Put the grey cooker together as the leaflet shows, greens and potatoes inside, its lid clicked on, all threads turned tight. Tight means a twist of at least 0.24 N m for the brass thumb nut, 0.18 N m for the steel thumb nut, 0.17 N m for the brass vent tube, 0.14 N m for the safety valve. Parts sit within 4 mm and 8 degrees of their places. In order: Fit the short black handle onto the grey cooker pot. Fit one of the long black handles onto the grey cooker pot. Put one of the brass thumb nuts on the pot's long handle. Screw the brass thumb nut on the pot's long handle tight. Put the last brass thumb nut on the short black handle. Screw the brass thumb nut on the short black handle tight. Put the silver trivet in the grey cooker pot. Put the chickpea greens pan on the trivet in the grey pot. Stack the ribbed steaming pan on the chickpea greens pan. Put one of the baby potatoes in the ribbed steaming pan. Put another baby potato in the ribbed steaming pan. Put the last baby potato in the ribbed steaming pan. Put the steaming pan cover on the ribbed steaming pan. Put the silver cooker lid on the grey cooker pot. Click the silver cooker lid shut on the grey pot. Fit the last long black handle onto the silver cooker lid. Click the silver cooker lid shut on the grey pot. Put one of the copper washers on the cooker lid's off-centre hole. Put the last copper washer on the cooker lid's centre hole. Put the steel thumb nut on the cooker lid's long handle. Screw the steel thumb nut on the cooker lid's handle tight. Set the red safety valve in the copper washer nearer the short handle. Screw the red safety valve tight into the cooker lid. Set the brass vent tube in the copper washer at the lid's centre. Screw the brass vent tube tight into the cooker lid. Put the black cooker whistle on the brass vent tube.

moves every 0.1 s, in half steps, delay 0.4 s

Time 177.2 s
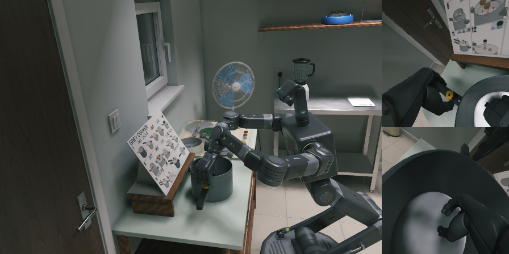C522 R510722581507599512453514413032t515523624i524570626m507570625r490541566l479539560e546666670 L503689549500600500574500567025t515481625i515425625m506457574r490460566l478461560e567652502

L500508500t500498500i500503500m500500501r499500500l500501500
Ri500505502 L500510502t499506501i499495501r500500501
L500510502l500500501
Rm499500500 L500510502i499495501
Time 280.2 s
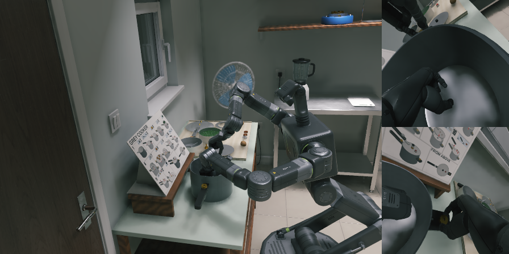C522 R521695622500600500419500558008t513531624i517563625m507545563r490543556l478542551e561627681 L511723590500599485509485402019t515477625i515429625m506457575r490460566l478461560e558676513

Rt500499500i501501500
Rt501499500i500502500
Rt501498500i500502500
Rt502491500i500509500m500499504r500498503l500499503
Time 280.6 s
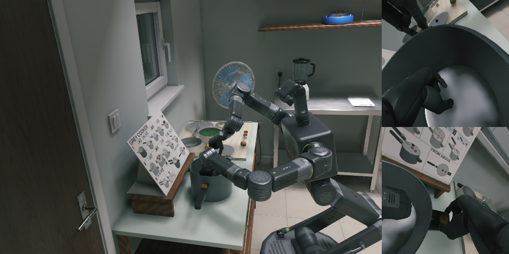C522 R521695622500600500419500558010t514530624i516564625m507545563r490543556l478542551e561627681 L511722590500599485509485402019t515477625i515430625m506457575r490460566l478461560e558676513

Ri499508500m500499506r500499503 Li499492501
Rt501495500i499505500m500500506r500498506l501498506
Rm500500506r500499504l500499503
R498492500m500500505l500500503
